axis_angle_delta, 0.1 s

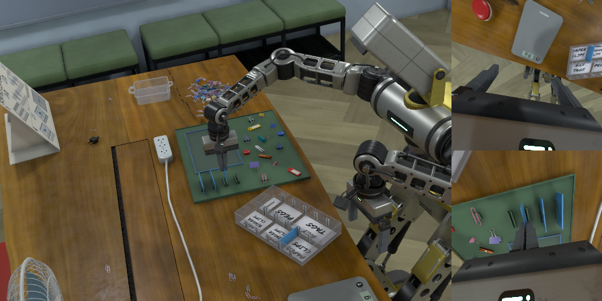R 516 -378 78, 0 0 -100, 99 -17 0, 2. L 397 282 280, 0 0 -100, 0 -100 0, 110. Base. Camera 979 1120 1238, -25 -78 -57, -92 37 -10

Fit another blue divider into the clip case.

right position: -0.4 3.3 1.3; rotation: 0.00 0.00 -1.00 7.5; gripper: 0.0
left position: 0.0 0.0 0.0
base: 0.0 0.0 0.0
